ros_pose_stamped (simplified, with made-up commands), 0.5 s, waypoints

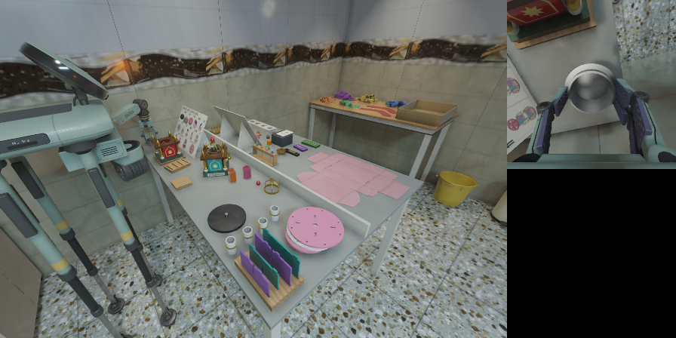R 433 566 101, 0 0 -100, -97 26 0, 71. Base. Camera 179 -1042 663, 50 70 -51, 80 -60 -4
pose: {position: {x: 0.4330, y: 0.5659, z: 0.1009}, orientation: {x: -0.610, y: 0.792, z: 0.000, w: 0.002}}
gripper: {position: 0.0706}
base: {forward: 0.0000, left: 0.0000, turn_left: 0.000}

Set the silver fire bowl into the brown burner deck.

pose: {position: {x: 0.3978, y: 0.6108, z: 0.2482}, orientation: {x: -0.577, y: 0.792, z: 0.145, w: 0.139}}
gripper: {position: 0.0618}
base: {forward: -0.0001, left: -0.0001, turn_left: 0.000}
